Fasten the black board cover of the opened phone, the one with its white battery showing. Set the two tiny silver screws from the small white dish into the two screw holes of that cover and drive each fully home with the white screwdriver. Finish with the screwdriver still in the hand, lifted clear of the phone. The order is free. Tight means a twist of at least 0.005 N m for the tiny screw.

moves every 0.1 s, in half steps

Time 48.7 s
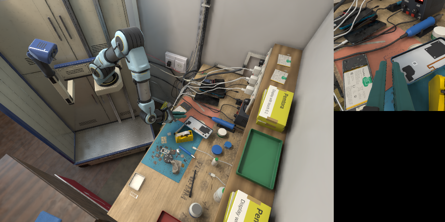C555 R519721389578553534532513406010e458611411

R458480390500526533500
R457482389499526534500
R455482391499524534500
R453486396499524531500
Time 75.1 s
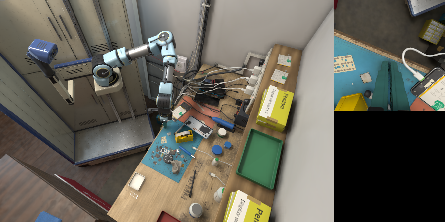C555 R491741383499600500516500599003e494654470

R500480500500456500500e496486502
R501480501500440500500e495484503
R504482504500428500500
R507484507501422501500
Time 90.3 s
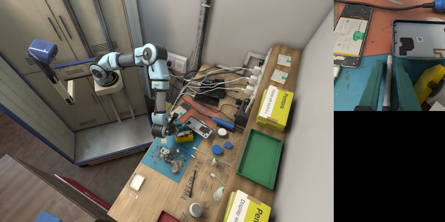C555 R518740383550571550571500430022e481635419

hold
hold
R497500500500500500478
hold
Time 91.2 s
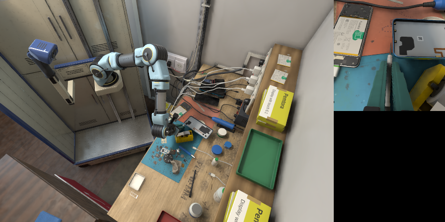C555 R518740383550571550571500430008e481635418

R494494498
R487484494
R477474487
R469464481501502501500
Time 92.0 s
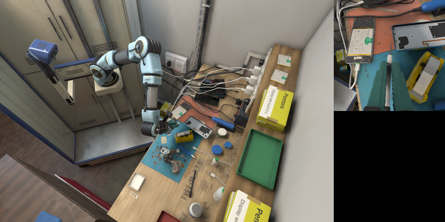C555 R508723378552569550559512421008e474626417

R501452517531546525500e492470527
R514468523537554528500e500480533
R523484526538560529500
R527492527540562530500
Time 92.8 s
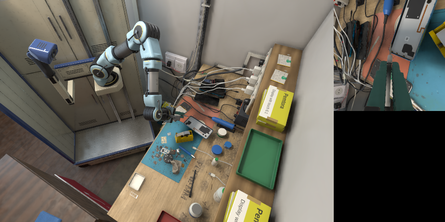C555 R518716389561568540466569436008e473617432

R524496527541562529500
R521500527543560527500e502494534
R521504527547560526500e506500527
R521508527549560523500
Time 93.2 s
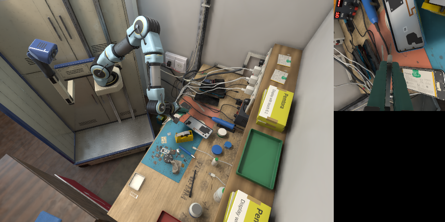C555 R523716394565568535432572485008e473614439

R520510526549558520500
R518512524548558519500
R517512526551560518500
R519512527551560518500
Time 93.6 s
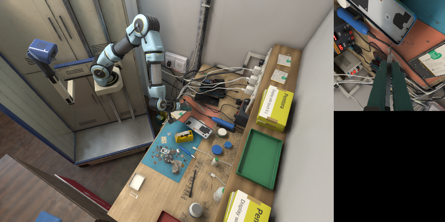C555 R528719400570565530429556543008e473613442

R520512529551558518500
R520510529549558520500e497494521
R519510527549558520500e497494524
R517512526546554517500
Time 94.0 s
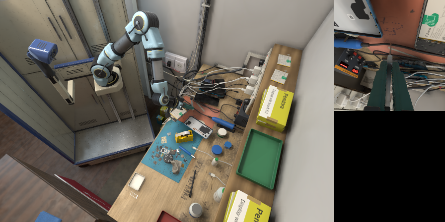C555 R533722406572565524452521585008e472612446

R514514523541548515500
R511520518529536510500
R506524511517522507500
R502524507510510504500
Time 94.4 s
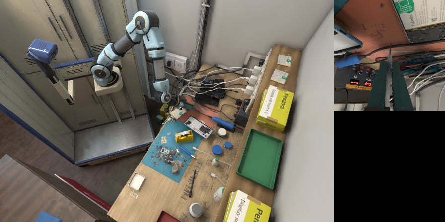C555 R536726409572566520473500596008e472612448

R499520501
R497516500
R499512501
R497508503
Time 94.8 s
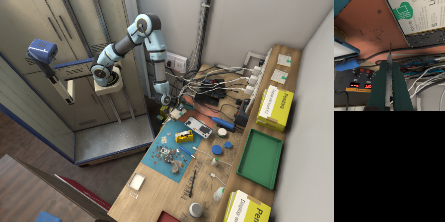C555 R535729409573565520473499596008e474615447

R497510503499500501500
hold
hold
R497510503498500509500
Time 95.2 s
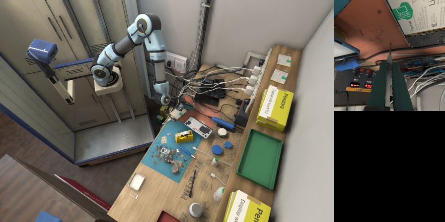C555 R535729409573565520474500596008e474615447

R496510502496500513500
R494510500495500514500
R492510500495500514500
R492510500495500514500
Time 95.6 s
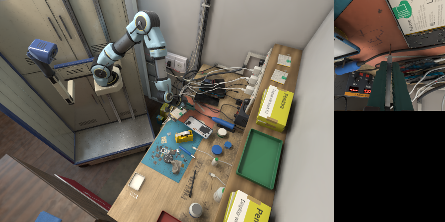C555 R535729409568571519474500597008e473613449

R492510500495500514500
R492510500494500516500
R493510499494500516500
R493510499497498516500
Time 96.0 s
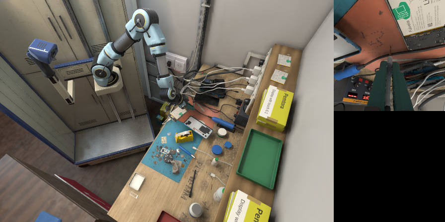C555 R535729409561578517474500596008e472611451

R492510500497498516500
R493510502495500514500
R493510502495500514500
R492510500495500514500
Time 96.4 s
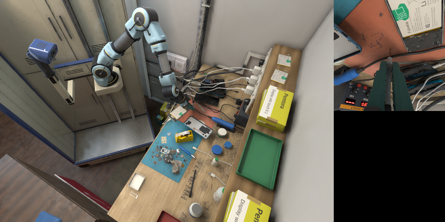C555 R534729409554583515473499596008e471611453

R493510499495500514500
R494510500495500514500
R493510502495500514500
R493510502496500510500
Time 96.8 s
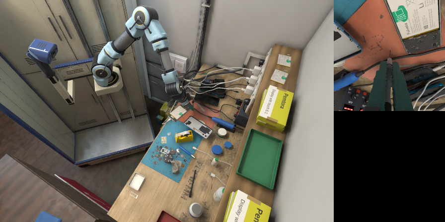C555 R534729409547587513474500597008e471611456

R494510500
hold
hold
R494510500498500506500
R492510500
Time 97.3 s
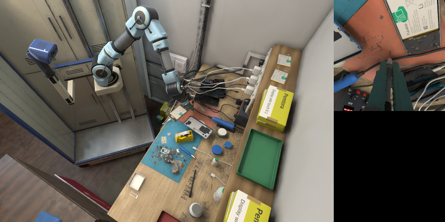C555 R534729409546588513474499597008e471611456

R492510500
R492510500
R494508500499500504500
hold
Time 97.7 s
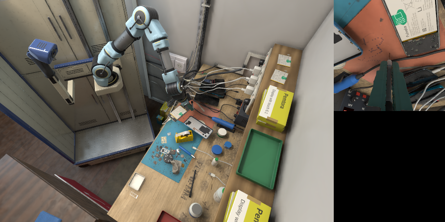C555 R533729408545589513474499597007e471611457

hold
R496488502
R496470502496492502500
R501472501489458503500
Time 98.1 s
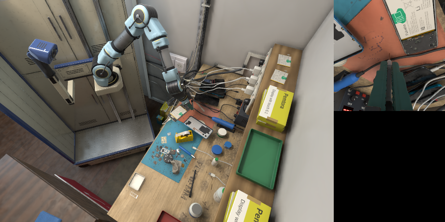C555 R533726408543589512472500596007e469609458

R504486501483424507500
R503496505482408508500
R502496507485404508500
R502496510486404509500
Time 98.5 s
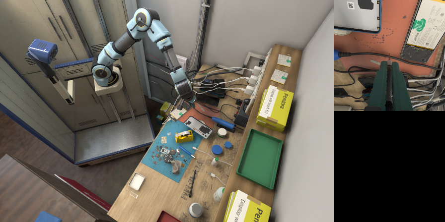C555 R534724409526594524419508558007e473613454

R502496513488406508500
R502498515489406509500
R502500515491404510500
R502500518495404509500
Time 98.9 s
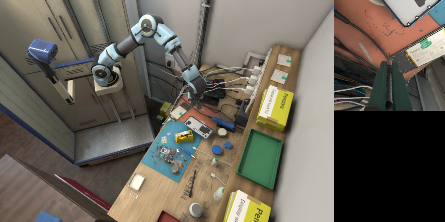C555 R535723412500597525401503488007e478619452

R500500518498406506500
R497500519499406504500
R497502519499404501500e513518522
R495502517500404500500e514520545
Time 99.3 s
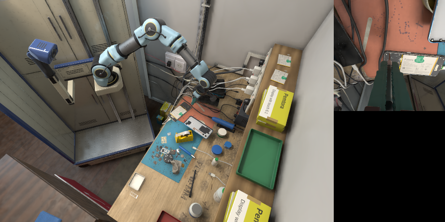C555 R535723416481597516434500425007e481623455

R495502517500404500500e514526563
R497502516500404500500e508524569
R496502513500404500500e501518568
R496502510501404501500e492500551
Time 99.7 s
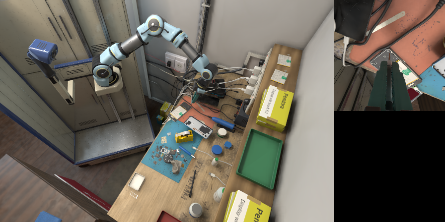C555 R534724419476597499502500400007e483628469

R495504509501410501500e485486532
R496506504500444500500e488486513
R497506503
R499504501500498500500
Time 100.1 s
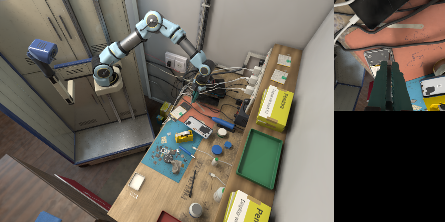C555 R534725420478597489544500410007e480625473

R499502501
hold
hold
R497502503
R499504504
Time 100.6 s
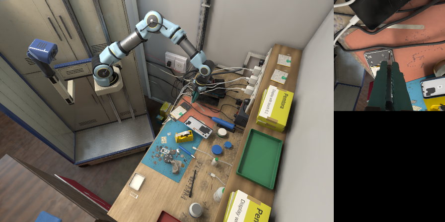C555 R534726420478597489544500410007e481626473

R497504503
R497504503
R499506501
R499506501
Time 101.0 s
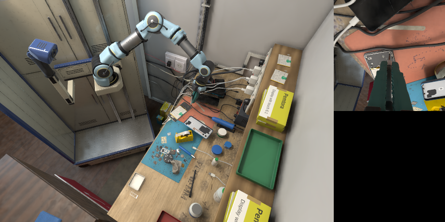C555 R534727420478597489544500410007e481626473

hold
hold
R499504499500528497500
R497506497500558497500
R497506497499568499500
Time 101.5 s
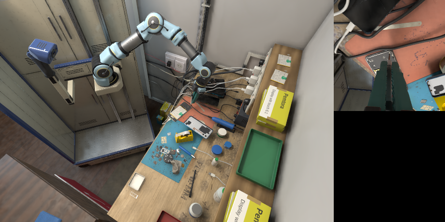C555 R534727420477597494524500403007e482628472

R497506497499568499500
R497506497500568500500
R496506496500570500500
R494506498499570499500
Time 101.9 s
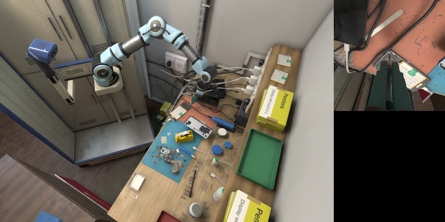C555 R534727419477597507473500404007e485631469

R496506499499564499500
R496506499499540501500
R497506500499516501500
hold
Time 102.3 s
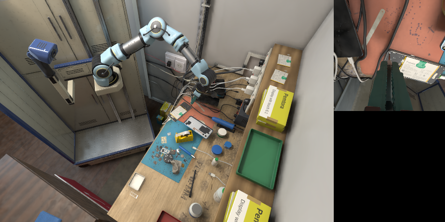C555 R534727419480597513445500417007e486632468

R496506502
R496506502499504499500
R494506500499528499500
R494506498500556500500
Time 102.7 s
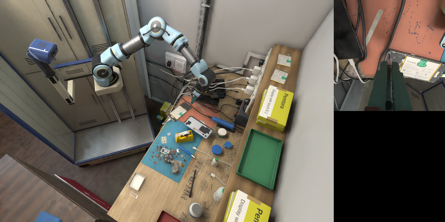C555 R534727419482597515437500422007e485632468

R494506498500568500500
R493506499497568500500
R494506500497568500500
R494506500499570501500
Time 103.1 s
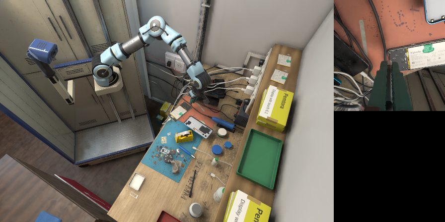C555 R533727418491597522407500463007e485631468

R494504500500570500500
R494504500499564499500
R494504500499540501500
R496504502499514501500
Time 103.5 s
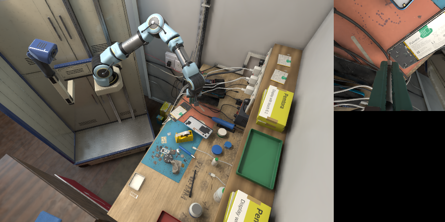C555 R533727418501597524400500505007e484630471

hold
hold
R494504500500530500500
R493504502500558500500
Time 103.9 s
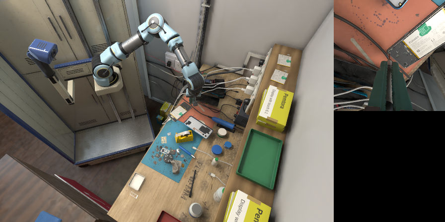C555 R533727418504597524401500515007e483629472

R493504502499568501500
R495504503499570501500
R495504503499570501500
R495504503500568500500e487492526
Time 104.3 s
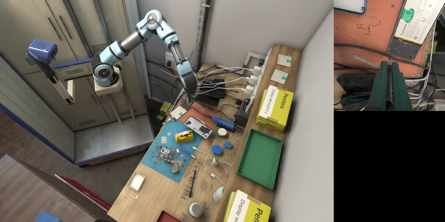C555 R532727419515597519422500562007e481628478

R495504503500568500500e478470510
R495504503500566500500e473460497
R497504503499542501500e483474495
hold
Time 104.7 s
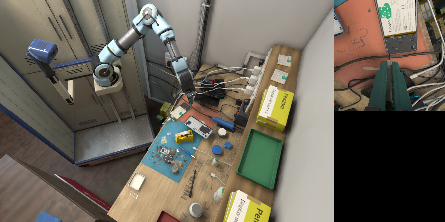C555 R532727419521597511455500589007e476621479

hold
hold
R496500502
R496496502500494500500e493486481
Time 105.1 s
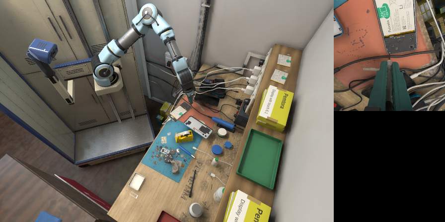C555 R531727419521597510455500589007e476621479

R499496501500456500500e496478451
R501496499501418501500
R503498497501402501500
R501500499501398499500
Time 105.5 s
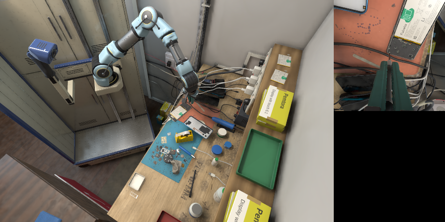C555 R532726419511597521412500547007e476619468

R501500499501398499500
R501500499500398500500e521526476
R501500501500398500500
R503500503500398500500
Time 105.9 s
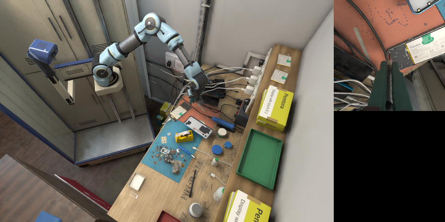C555 R533726418493597522404500471007e480623462

R502500504501398501500
R502502504501398501500
R500500503500398500500
R502500504500398500500e502506518
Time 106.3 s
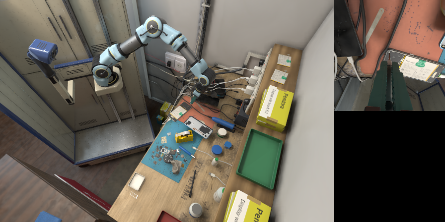C555 R534726419479597511453500412007e482625460

R500500506500398500500e507518549
R499500504500398500500e505522566
R499500507500398500500e495508557
R498500506500406500500
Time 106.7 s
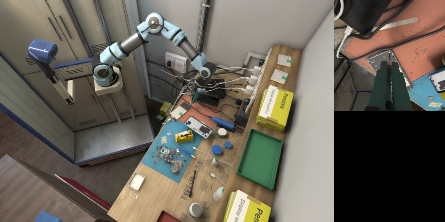C555 R534726420477597493528500404007e482628472

R497502503500442500500
R497504503500480500500
R499506501
R497506500500504500500
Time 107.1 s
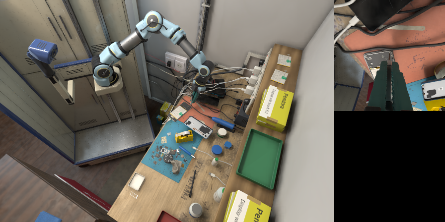C555 R534727420479597489544500410007e481626474

R499506499500530500500
R499506499500556500500
R497506497499568499500
R497506497499570499500
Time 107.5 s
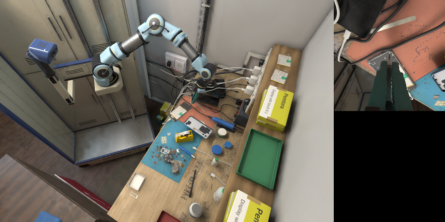C555 R534727420476597498505500400007e483629472

R497506497499570499500
R496506499499570499500
R496506499499570499500
R494504498500570500500
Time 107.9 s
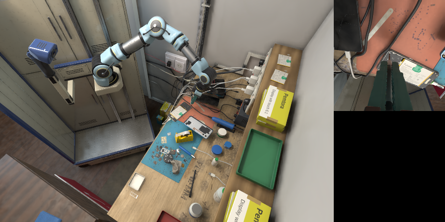C555 R534727419479597511455500411007e485632469

R494504498500570500500
R494506498499570499500
R494506500499570499500
R494504500499570501500e497494497
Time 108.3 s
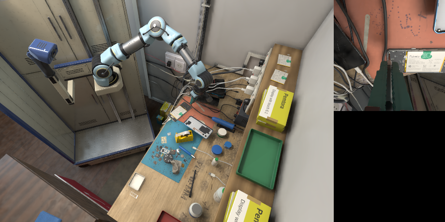C555 R533727419487597520416500445007e485632468

R494504500499570501500
R494504500500570500500
R494504500499570499500
R494504500497570500500
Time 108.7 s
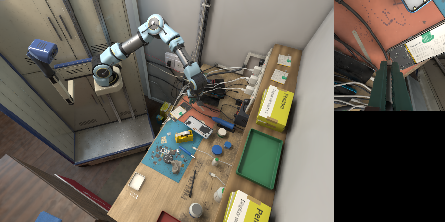C555 R533727418499597524400501494007e484629469

R494504500499572501500
R495504503499570501500
R495504503500570500500
R495504503500570500500
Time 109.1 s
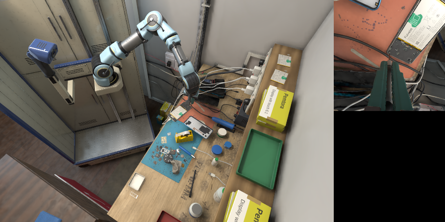C555 R532727419511597521411500545007e482628474

R495504503500570500500
R495504503499570501500
R496504504499570501500e481482518
R496504504500566500500e478472507
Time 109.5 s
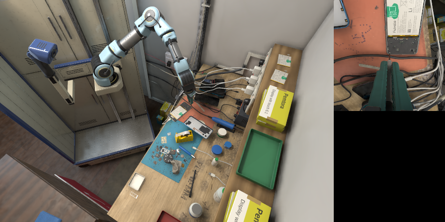C555 R532727419520597513445500584007e478625480

R497500503500542500500
R497496503501508501500
R500494500501460501500
R500496497500418500500
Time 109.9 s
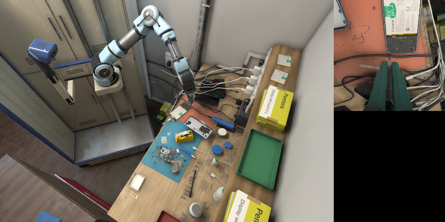C555 R532726419518597515437500577007e477623479

R500498497500400500500
R501498499503398500500
R503500500501398501500
R503500500500398500500
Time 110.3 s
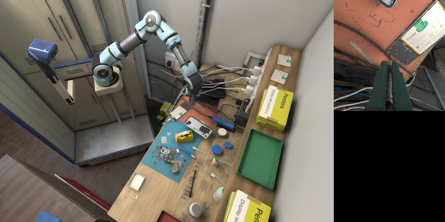C555 R533726419501597523400499509007e480624468

R501500501501398499500
R501500501501400499500
R501502501500398500500
R502500504500398500500
